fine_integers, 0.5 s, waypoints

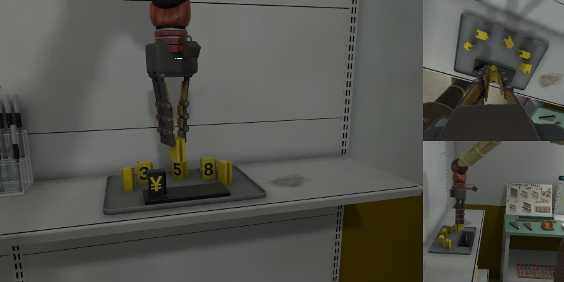R 685 -242 127, 1 0 -100, 43 -90 1, 20. Base. Camera 3 -209 255, 97 -15 -21, -16 -99 -1
68512,-24175,12708,30575,6998,158,1963,0,0,0

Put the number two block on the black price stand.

66288,-24087,12834,29794,-10020,114,1673,28,-21,0
